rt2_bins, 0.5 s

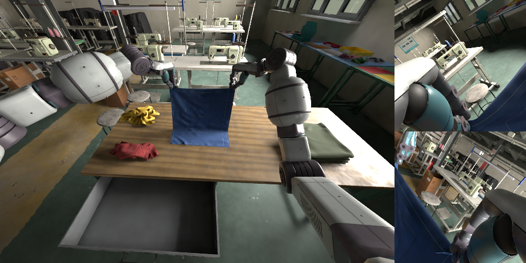R 879 -198 1134, 27 21 -94, 76 56 34, 0, tips 20 49 153, 30 60 154, 8 60 154. L 902 143 1136, 32 -15 -94, -84 41 -35, 0, tips 21 -46 154, 31 -63 155, 8 -59 153. Base. Head 0 45. Camera 184 0 1471, 71 0 -71, 0 -100 0

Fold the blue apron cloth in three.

0 128 128 106 128 129 128 255 128 128 128 128 128 128 128 128 128 128 128 106 128 130 128 255 128 128 128 128 128 128 128 128 128 128 128 128 128 128
